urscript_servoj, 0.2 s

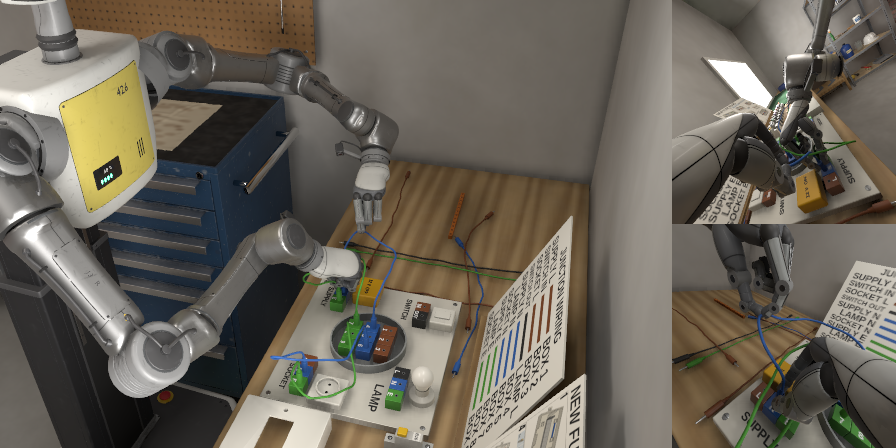R joints 42 17 -75 104 12 -61 81, 508 163 52, -10 35 -93, 93 37 4, 1, tips 16 38 134, 17 60 136, 7 49 67, -11 47 59. L joints 24 67 -32 116 108 -47 -50, 528 238 142, 7 -33 -94, -20 92 -34, 0, tips 19 -46 123, 19 -58 124, 7 -49 68, -11 -47 60. Torso joints 800. Base. Camera 912 -895 966, -30 77 -56, 94 35 -3
servoj([0.7248, 0.3001, -1.3067, 1.8144, 0.2062, -1.0716, 1.4076]) # right
rq_move(253) # right
set_thumb([0.016, 0.038, 0.134]) # right
set_index([0.017, 0.060, 0.136]) # right
set_middle([0.007, 0.049, 0.067]) # right
set_ring([-0.011, 0.047, 0.059]) # right
servoj([0.4117, 1.1731, -0.5656, 2.0300, 1.8880, -0.8252, -0.8722]) # left
rq_move(255) # left
set_thumb([0.019, -0.046, 0.123]) # left
set_index([0.019, -0.058, 0.124]) # left
set_middle([0.007, -0.049, 0.068]) # left
set_ring([-0.011, -0.047, 0.060]) # left
set_torso([0.800])
set_base([0.000, 0.000, 0.0000])

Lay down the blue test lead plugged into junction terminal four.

servoj([0.7272, 0.3006, -1.3054, 1.8197, 0.2085, -1.0782, 1.4082]) # right
rq_move(255) # right
set_thumb([0.017, 0.046, 0.132]) # right
set_index([0.019, 0.051, 0.133]) # right
set_ring([-0.011, 0.047, 0.060]) # right
servoj([0.4107, 1.1742, -0.5654, 2.0322, 1.8874, -0.8243, -0.8711]) # left
set_thumb([0.021, -0.062, 0.115]) # left
set_index([0.023, -0.044, 0.116]) # left
set_middle([0.007, -0.048, 0.068]) # left
set_ring([-0.011, -0.046, 0.061]) # left
